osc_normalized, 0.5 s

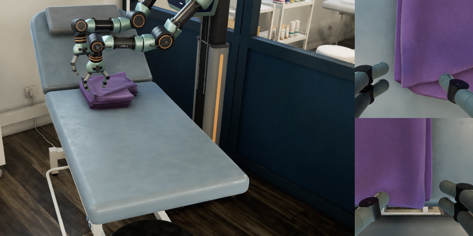R 587 -114 110, -2 22 -98, 100 0 -2, 60, tips 0 -39 145, 12 38 147, -12 38 147. L 588 112 110, -2 -21 -98, -100 0 2, 61, tips 0 40 146, 12 -38 147, -12 -38 147. Base. Camera 1102 2074 913, -40 -81 -43, -91 42 5

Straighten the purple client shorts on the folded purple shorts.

[-0.111, -0.010, -0.009, -0.170, 0.075, 0.016, 0.05, 0.000, 0.000, 0.000, 0.000, 0.000, 0.000, 0.000, 0.000, 0.000, -0.102, 0.002, -0.008, 0.168, 0.075, -0.009, 0.05, 0.000, 0.000, 0.000, 0.000, 0.000, 0.000, 0.000, 0.000, 0.000, 0.000, 0.000, 0.000]
